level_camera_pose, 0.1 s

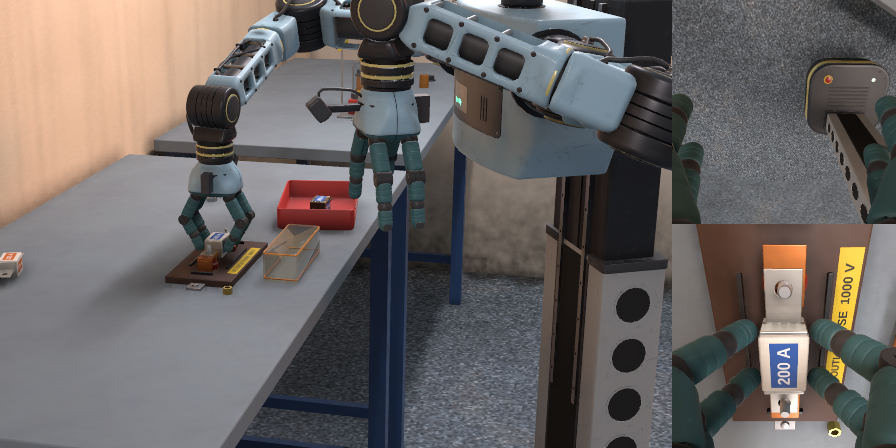R -192 571 1737, 0 100 0, 97 0 -22, 33, tips 19 -25 131, 19 24 130, -19 24 130, -19 -24 130. L 57 360 1235, 0 100 0, -24 0 97, 112, tips 19 66 131, 19 -66 131, -19 -66 131, -19 66 131. Base. Camera 1466, 0 30 95, 100 0 0
R452643684500600500597500478033t500500500i500500500m500500500r500500500 L514590559500600500476500597112t500500500i500500500m500500500r500500500 B500500500

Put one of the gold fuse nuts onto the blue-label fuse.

R452638684500600500597500478036t500499500i500502501m500502501r500499500
